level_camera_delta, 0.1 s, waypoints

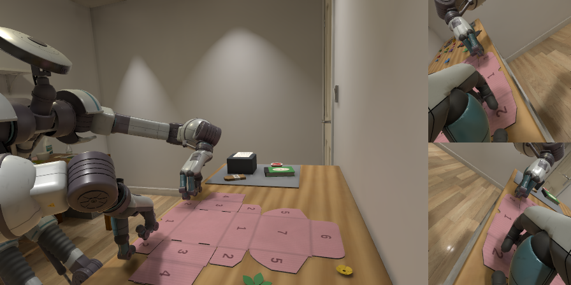R -199 338 597, 4 99 10, 33 -11 94, 21, tips 24 29 134, 25 87 135, 8 54 93. L -98 337 897, -4 99 -9, 32 10 94, 22, tips 24 -29 134, 25 -87 135, 9 -55 93. Base. Camera 351, -1 16 99, 100 6 0

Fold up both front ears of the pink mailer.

R500507501500501501499t500500500i500500500m500500500 L499508500500500500501t500499500i500500500m500500500
